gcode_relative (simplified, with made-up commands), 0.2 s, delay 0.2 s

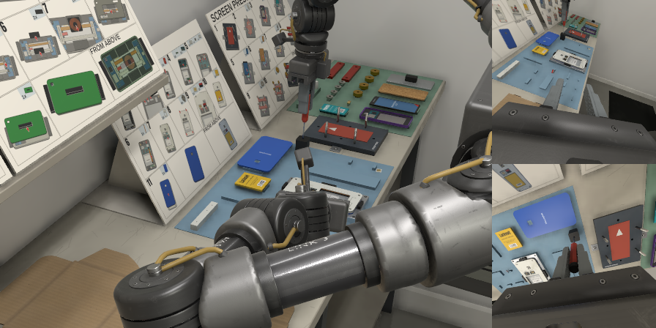R 547 -411 115, 0 1 -100, -4 -100 -1, 14. L 360 9 144, 20 -88 -44, -98 -22 0, 40. Base. Camera 17 1048 823, 36 -79 -49, -90 -43 4

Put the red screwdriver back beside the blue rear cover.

T1 G91 G1 X-0.1 Y0.0 Z-1.8 A0.0 B0.0 C0.0 S0.3
